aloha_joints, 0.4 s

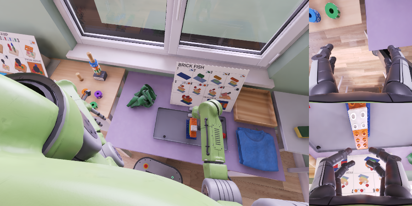R joints -15 -26 53 68 24 -90 -56, 489 -95 116, 32 5 -95, -14 99 1, 39, tips 18 -28 147, 18 28 146, -18 23 146, -18 -23 145. L joints 58 -48 76 76 48 -131 80, 234 445 197, 0 0 -100, 0 -100 0, 126, tips 18 74 147, 18 -74 147, -18 -74 147, -18 74 147. Torso joints 827. Base. Camera 92 24 895, 43 16 -89, 35 -94 0
[1.015, -0.836, 1.325, 1.327, 0.834, -2.290, 1.389, 1.00, 0.018, 0.074, 0.147, 0.018, -0.074, 0.147, -0.018, -0.074, 0.147, -0.018, 0.074, 0.147, -0.266, -0.459, 0.919, 1.184, 0.427, -1.568, -0.980, 0.31, 0.018, -0.028, 0.147, 0.018, 0.028, 0.146, -0.018, 0.023, 0.146, -0.018, -0.023, 0.145, 0.827, 0.000, 0.000, 0.000]

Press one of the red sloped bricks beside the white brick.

[1.015, -0.836, 1.325, 1.327, 0.834, -2.290, 1.390, 1.00, 0.018, 0.074, 0.147, 0.018, -0.074, 0.147, -0.018, -0.074, 0.147, -0.018, 0.074, 0.147, -0.304, -0.446, 1.014, 1.083, 0.310, -1.768, -0.203, 0.30, 0.018, -0.028, 0.147, 0.018, 0.027, 0.146, -0.018, 0.026, 0.146, -0.018, -0.026, 0.146, 0.827, 0.000, 0.000, 0.000]
